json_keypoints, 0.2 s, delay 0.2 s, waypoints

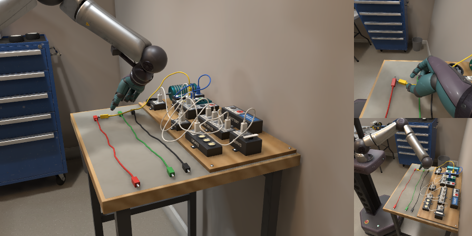R 473 186 867, -55 16 -82, 28 96 0, 8, tips 15 30 125, 16 63 125, 6 44 74, -10 40 66, -21 39 59. Base. Camera 265 -842 1190, 36 87 -34, 92 -39 -2
{"arm": {"points": [538.6, 166.7, 965.3, 469.0, 172.5, 866.8, 476.8, 199.3, 866.8], "thumb": [15.0, 30.1, 124.6], "index": [15.6, 62.6, 125.4], "middle": [6.3, 43.6, 74.1], "ring": [-10.0, 40.0, 66.4], "little": [-21.0, 39.2, 59.4]}, "base": [0.0, 0.0, 0.000]}

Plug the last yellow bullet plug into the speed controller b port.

{"arm": {"points": [536.7, 166.7, 960.6, 467.3, 172.9, 862.0, 474.9, 198.8, 862.0], "thumb": [15.1, 30.8, 124.5], "index": [15.5, 62.4, 125.4], "middle": [6.2, 43.7, 73.3], "ring": [-10.0, 39.9, 66.4], "little": [-20.7, 39.3, 59.6]}, "base": [-0.1, 0.2, 0.001]}
